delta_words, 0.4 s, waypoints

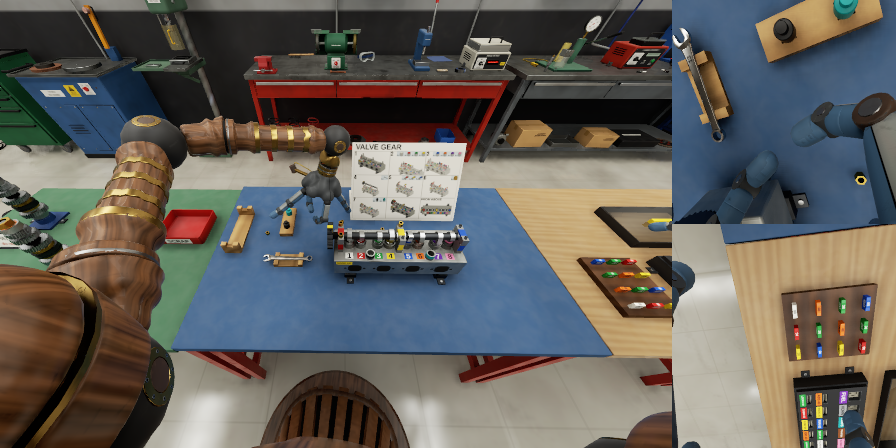R 862 428 240, 0 100 0, 79 0 61, 195, tips 0 -110 179, 145 0 158, 0 110 179, -146 0 158. L -84 584 558, -29 95 -13, -41 0 91, 24, tips 0 22 163, 144 0 159, 0 -21 163, -146 0 157. Base. Head 10 48. Camera 685, 0 75 66, 100 0 0

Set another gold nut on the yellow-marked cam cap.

R right 0 tipaway 0i500500500m500499500r500500500 L right 76 down 25 away 42 tipaway 2 cw 19 tipright 14t500500500i502500498m500500500r500500500 B500500500
